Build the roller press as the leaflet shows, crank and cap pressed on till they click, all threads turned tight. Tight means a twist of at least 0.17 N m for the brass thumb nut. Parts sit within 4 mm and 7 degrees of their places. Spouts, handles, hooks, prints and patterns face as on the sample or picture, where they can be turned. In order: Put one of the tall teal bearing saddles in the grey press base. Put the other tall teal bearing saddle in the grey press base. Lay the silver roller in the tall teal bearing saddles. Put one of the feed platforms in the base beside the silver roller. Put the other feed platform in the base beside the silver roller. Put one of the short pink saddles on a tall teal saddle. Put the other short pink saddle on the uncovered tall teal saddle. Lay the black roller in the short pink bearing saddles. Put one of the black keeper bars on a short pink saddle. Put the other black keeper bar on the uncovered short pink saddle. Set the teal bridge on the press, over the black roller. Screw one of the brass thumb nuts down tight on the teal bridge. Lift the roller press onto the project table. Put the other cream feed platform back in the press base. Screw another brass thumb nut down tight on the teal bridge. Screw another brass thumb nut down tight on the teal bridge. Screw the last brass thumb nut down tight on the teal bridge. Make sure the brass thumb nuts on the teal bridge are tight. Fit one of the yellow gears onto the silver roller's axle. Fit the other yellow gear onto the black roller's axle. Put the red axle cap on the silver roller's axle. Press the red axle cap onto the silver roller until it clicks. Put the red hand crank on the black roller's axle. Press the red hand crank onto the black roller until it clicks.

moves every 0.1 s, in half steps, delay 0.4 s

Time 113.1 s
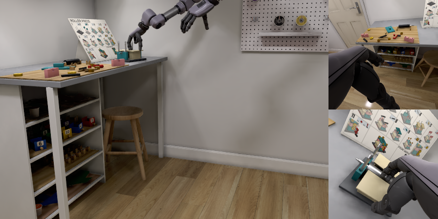C514 R452525770499600501416498555065t515507625i524587625m505587626r488542558l473539553e545444776 L535495634494591542598497520096t515512623i526395624m505394625r484394622l460398603e632423648

R500470500t500505500i499494500m500495500
R500444500t500508500i499491500m500491500
R502430501t500510500i499490500m500490500
R500432500t500511500i499489500m500489500
R500448500t500509500i500495500m500494500
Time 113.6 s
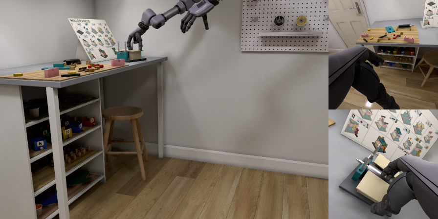C514 R452525770499600501416498555067t515505625i524587625m505588626r489540566l473538559e545444776 L535495634494591542598497520096t515512623i526395624m505394625r484394622l460398603e632423648

R500464500t500503500i500496500m500496500
R500484500t500503500
R500494500t501503499i500497500m500497499l500500499
Rt500501500i500499500m500499500l500499500
Rt500501500
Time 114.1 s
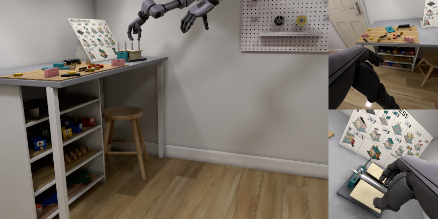C514 R452509770498600501416498555039t515519625i523573625m505573626r489540566l473538560e548440783 L535495634494591542598497520096t515512623i526395624m505394625r484394622l460398603e632423647

Ri500501500
B503504498
Rl500501500 B509511494
B517521489
B523529485
B529536481
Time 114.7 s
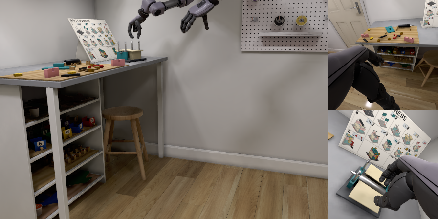C514 R452507770499600501416498555034t515522624i523571625m505571626r489540566l473537560e548439784 L535495634494591542598497520096t515512623i526395624m505394625r484394622l460398603e632423648

B533541478
B537546476
B540550474
B542552473
B543553472
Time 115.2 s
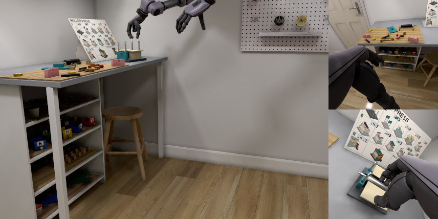C514 R451507759499600501419498558034t515523624i523571625m505571626r489540566l473538560e548439769 L528495620496591542599497516096t515512623i526395624m505394625r484394622l460398603e625423629

B543552472
B542551473
B539548475
B534542478
B530537480
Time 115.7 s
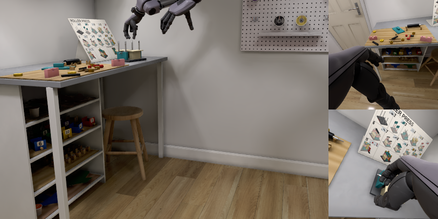C514 R448507736499600501425498566034t515523624i523571625m505571626r489540566l473538560e545439737 L512495590500591542600497506096t515512623i526395624m505394625r484394622l460398603e609423590

B524530484
B518523488
B511514492
B505506496
hold
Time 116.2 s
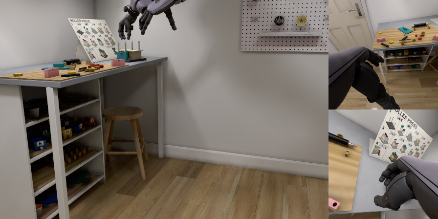C514 R443507714499600501431498572034t515523624i523571625m505571626r489540566l473538560e540439707 L493495563504591542600497497096t515512623i526395624m505394625r484394622l460398603e590423555

hold
hold
hold
R497510487500498500500
R494522475
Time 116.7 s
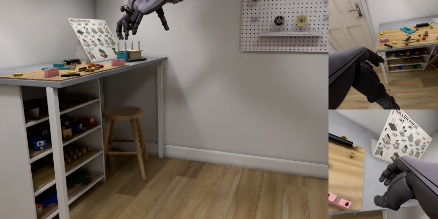C514 R442507709499600502433498574034t515523624i523571625m505571626r489540566l473538560e538439698 L487495557505591542600497494096t515512623i526395624m505394625r484394622l460398603e584423545

R490540462498496499500
R490552457498494499500
R489556454498494499500
R491550460
R492542467500496500500
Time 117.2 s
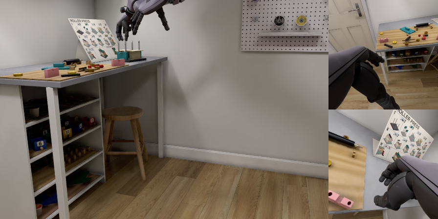C514 R441509706499600501432498574034t515523624i523571625m505571626r489540566l473538560e538441694 L488495557505591542600497495096t515512623i526395624m505394625r484394622l460398603e584423545

R494534475
R496524485498498499500
R499516493
R501508498
hold
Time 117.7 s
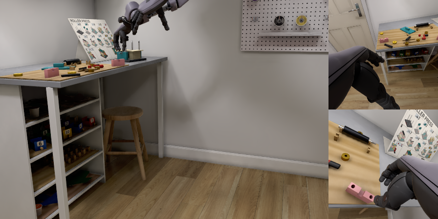C514 R439522696500600501429499570034t515523624i523571625m505571626r489540566l473538560e533447680 L487495557505591542600497495096t515512623i526395624m505394625r484394622l460398603e584423545

hold
R499516502
R499532502
R499538502
R502536501t500502500i500499500m500498500
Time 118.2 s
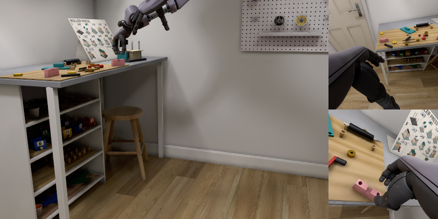C514 R438526693500600500428500570034t515523624i523571625m505571626r489540566l473538560e532448677 L488495557505591542600497495096t515512623i526395624m505394625r484394622l460398603e584423545

R502528501t500505500i500495500m500494500
R500518500t500505500
R499510502501500503500t500505500i500495500m500494500
R500504500t500504500i500495500m500494500
R500500500500500500500t500504500i500495500m500494500
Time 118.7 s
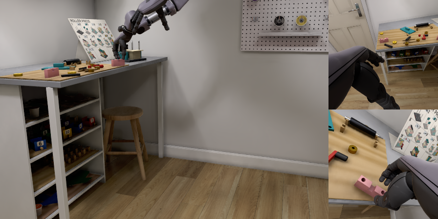C514 R438533694500600500428500570033t515523624i523571625m505571626r489540566l473538560e529449677 L488495557505591542600497495096t515512623i526395624m505394625r484394622l460398603e584423545

Rt500504500i500495500m500494500
Rt500504500i500495500m500494499
Rt500499500i500495500m500499499
Rt500502499i500498500m500498499
Rt501511497i500497499m500495498r500500499l500500499
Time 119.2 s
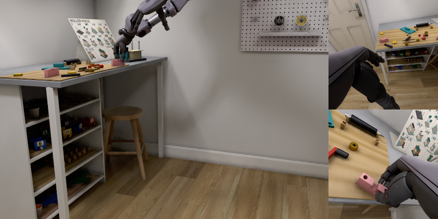C514 R438536694499600500428499570017t515530624i522563625m505561626r489540566l473538560e528450677 L488495557505591542600497495096t515512623i526395624m505394625r484394622l460398603e584423545

R502498501t502520494i500494497m500491496r500500497l500500497
R501480503t502524492i499490496m500489495
R500462509500504500500t502522492r500500497l500500498
R498450535500520500500m500488495r500500497l500500498
R496448563500538500500l500500498
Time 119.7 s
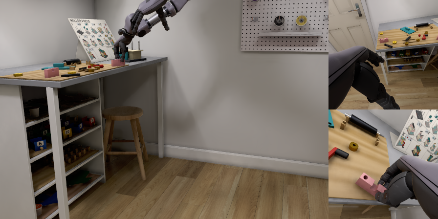C514 R438536694500600500428500570013t515531625i522559626m505558626r489540566l473538559e528450677 L488495557505591542600497495096t515512623i526395624m505394625r484394622l460398603e584423545

R496448581500548500500i499489496r500500497l500500498
R496448585500550500500
R498448586500552500500r500501497l500501498
R495448587501552498500
R496450585501550498500
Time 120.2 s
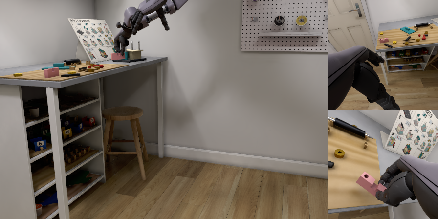C514 R438526701499600500439500579011t515533624i522560625m505558626r489540561l473538555e530448682 L488495557505591542600497495096t515512623i526395624m505394625r484394622l460398603e584423545

R495450587503550499500r500501499l500501498
R497448588503552499500
R495450587500552500500
R494458589500552500500r500501499l500501499
R496468589501552498500
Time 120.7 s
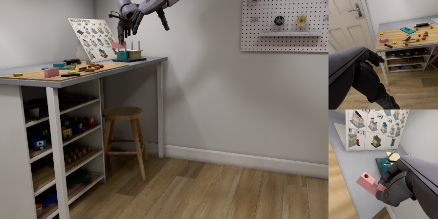C514 R437513723499600500481500598011t515533624i522560625m505558626r488541557l473539553e522444701 L487495557505591542600497495096t515512623i526395624m505394625r484394622l460398603e584423545

R498482586501552498500
R497494579500548500500
R497504561500536500500
R498508539501522498500
R501514521501512498500
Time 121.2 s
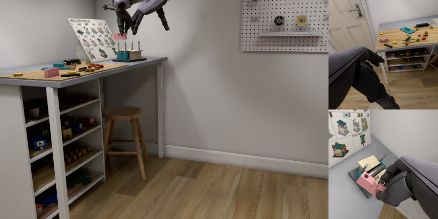C514 R436501747500600500529500596011t515533624i522560625m505558626r488543556l472540551e509434722 L488495557505591542600497495096t515512623i526395624m505394625r484394622l460398603e584423545

R500514504
R500508500
hold
hold
R500500500
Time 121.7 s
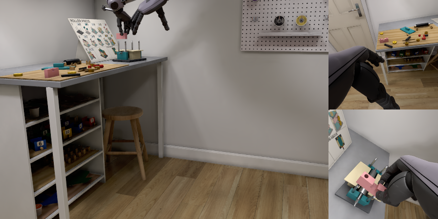C514 R435502761500600500555500583011t515533624i522560625m505558626r488543556l472540551e499431726 L487495557505591542600497495096t515512623i526395624m505394625r484394622l460398603e584423545

R501500498502498501500
R501504498503492499500
R501508498504488497500
R498510499504490497500
R498512499503494499500
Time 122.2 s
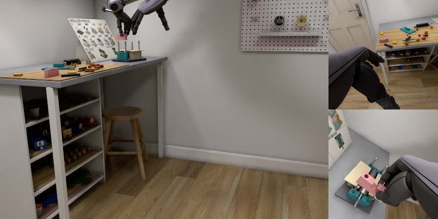C514 R435503761500600500555500583011t515533624i522560625m505558626r488543556l472540551e499432725 L488495557505591542600497495096t515512623i526395624m505394625r484394622l460398603e584423545

R498512499
R501512498500498500500
R500512500
R500512500
R500510500
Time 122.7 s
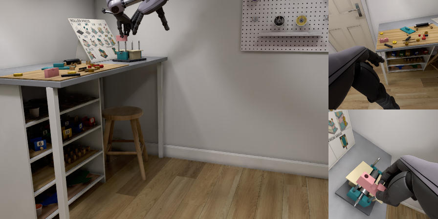C514 R435506761502600503549497587011t515533624i522560625m505558626r488543556l472540551e500434722 L487495557505591542600497495096t515512623i526395624m505394625r484394622l460398603e584423545

R500510500
R500510500
R500508500
R497506501
hold
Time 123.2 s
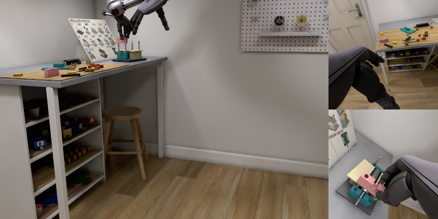C514 R435509761502600503548497588011t515533624i522560625m505558626r488543556l472540551e499436720 L488495557505591542600497495096t515512623i526395624m505394625r484394622l460398603e584423545

hold
hold
R500510500
R500520500
R501532498
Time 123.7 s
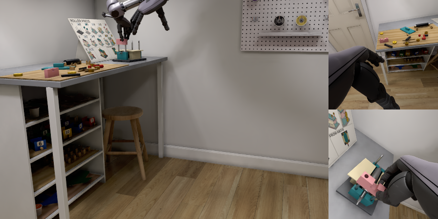C514 R435511761502600503548497588011t515533624i522559625m505558626r488543556l472540551e498437718 L488495557505591542600497495096t515512623i526395624m505394625r484394622l460398603e584423545

R500538500
R500538500
R500528500
R500518500
R500510500
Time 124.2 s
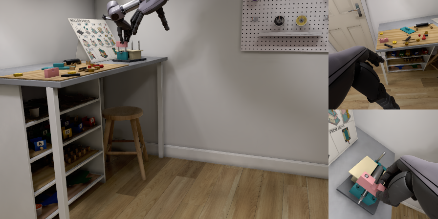C514 R435516761502600503548497588011t515533624i522559625m505558626r488543556l472540551e497439716 L488495557505591542600497495096t515512623i526395624m505394625r484394622l460398603e584423545

hold
R500502500
R500502500t501521493
hold
hold
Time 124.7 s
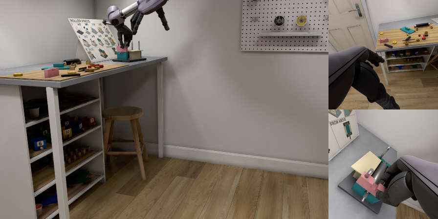C514 R435522761502600503548497588011t515533624i522559625m505558626r488543556l472540551e494442712 L488495557505591542600497495096t515512623i526395624m505394625r484394622l460398603e584423545

Rt501516495i499492497m500491496
Rt500505499i500497499m500497499
Rt500499500i500501500m500501500
hold
Ri500501500m500501500
Rt500499500i500501500
Rt500497500i500503500m500503500
Rt500493500i501506500m500509499r500499503l500499502
Rt500492500i501509500m500511499r500499505l501498505
Rr500499505l501497506
Rt500498500r500499506l500498505
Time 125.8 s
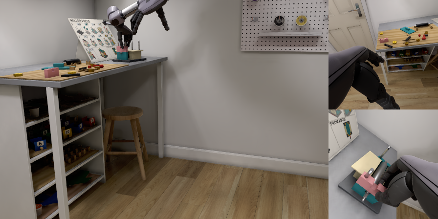C514 R435522761502600503548497588015t515530625i522562625m505560626r488543556l472540551e494442711 L488495557505591542600497495096t515512623i526395624m505394625r484394622l460398603e584423545

Rr500499505l500500504
Rr500499504
hold
Rl500500501
R500498500
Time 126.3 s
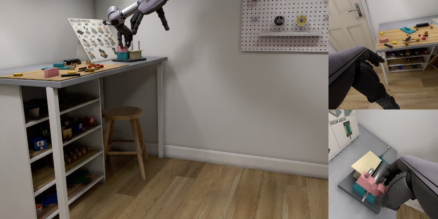C514 R435522761502600503548497588034t515522625i523571625m505571625r489541562l473537557e494442711 L488495557505591542600497495096t515512623i526395624m505394625r484394622l460398603e584423545

R500496500
R500480500
R500458500
R500436500
R499430493500496500500
R496446467498474499500
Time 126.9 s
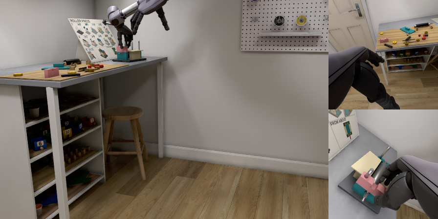C514 R435521761502600503548497588034t515522625i523571625m505572625r489540566l473538560e494442711 L488495557505591542600497495096t515512623i526395624m505394625r484394622l460398603e584423545

R492472438498450499500
R492490420498438499500
R491500418498436499500
R491516420497436501500
R490534421497438501500
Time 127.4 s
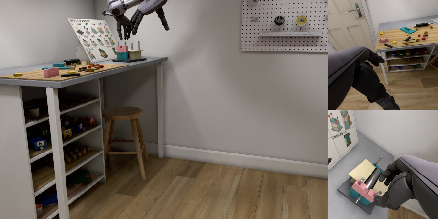C514 R435507758501600503541497591034t515522625i523571625m505572625r489540566l473538560e502436720 L487495557505591542600497495096t515512623i526395624m505394625r484394622l460398603e584423545

R491548420497438501500
R492556422497438501500
R493558428498442499500
R494552435498448499500
R493542447497458501500
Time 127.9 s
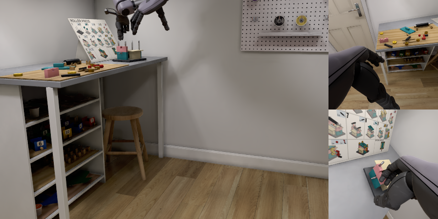C514 R433509737500600502484498599034t515522625i523571625m505572625r489540566l473538560e516440711 L488495557505591542600497495096t515512623i526395624m505394625r484394622l460398603e584423545

R495534460497466501500
R496524471497476501500
R498516481499486502500
R498508490
R499502497500498500500
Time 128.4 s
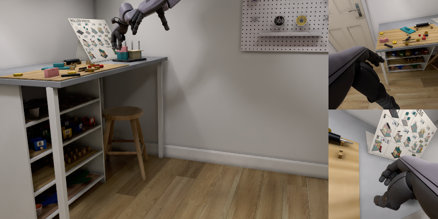C514 R431522718500600501439499579034t515522625i523571625m505572625r489540566l473538560e523446698 L488495557505591542600497495096t515512623i526395624m505394625r484394622l460398603e584423545

hold
hold
B500500501
B503505508
B510514520
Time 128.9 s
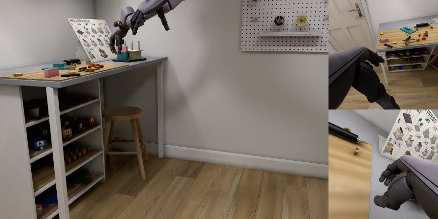C514 R430526714500600501430499571034t515522625i523571625m505572625r489540566l473538560e523447695 L488495557505591542600497495096t515512623i526395624m505394625r484394622l460398603e584423545

B517525535
B523535549
B527543560
B530549568
B532553573
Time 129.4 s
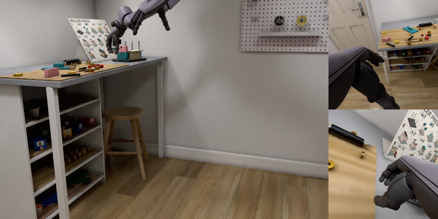C514 R425526707500600501427500568034t515522625i523571625m505572625r489540566l473538560e520446692 L488495552503591542600497498096t515512623i526395624m505394625r484394622l460398603e585423544

B532553574
B531551571
B529547566
B525541557
B521534548
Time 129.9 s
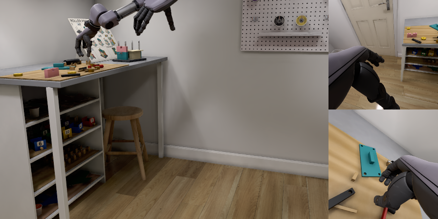C514 R395526653500600501413499549034t515522625i523571625m505572625r489540566l473538560e493446665 L494495518493591541597497522096t515512623i526395624m505394625r484394622l460398603e589423535

B516525536
R501500503 B510514521
hold
hold
hold
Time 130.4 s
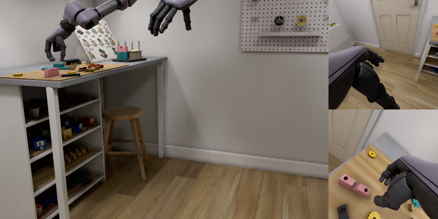C514 R380526600500600501404500529034t515522625i523571625m505572625r489540566l473538560e472447631 L506495490484591539590497543096t515512623i526395624m505394625r484394622l460398603e596423527

R500500500498500499500
hold
hold
hold
R501516498
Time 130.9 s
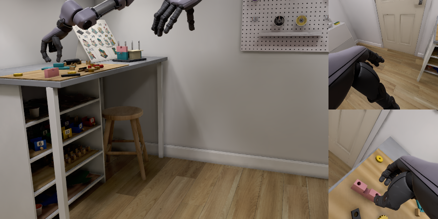C514 R380526596500600500404500527034t515522625i523571625m505572625r489540566l473538560e470446625 L507495488483591539589497545096t515512623i526395624m505394625r484394622l460398603e597423526

R501532498
R503540499500502500500
R503538499t500503500i500498500m500498500
R503530499t500506500i500495500m500495500
R500518500t500506500i500495500m500495500
R498508499t500506500i499495500m500495500
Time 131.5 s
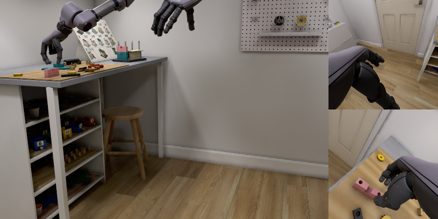C514 R380529595500600500404500527034t515522625i523571625m505572625r489540566l473538560e469447624 L507495488483591539589497545096t515512623i526395624m505394625r484394622l460398603e597423526

R500502500t500505500i499495500m500495500
Rt500505500i499495500m500495500
Rt500505500i499494500m500495500
Rt500505500i499494500m500495500
Rt500505498i500497499m500498499
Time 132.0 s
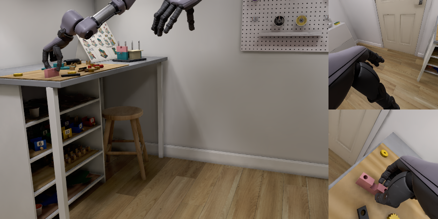C514 R380536595500600500404500528022t515529625i522566625m505566625r489540566l473538560e468449620 L507495488483591539589497545096t515512623i526395624m505394625r484394622l460398603e597423526

Rt501513495i500495497m500495497r500500498l500500498
Rt502521492i499491496m500492496r500500497
R500496500t503522492i499489496m500491496r500500497l500500497
R500480500r500500497
R496462504500504500500r500500497l500500498
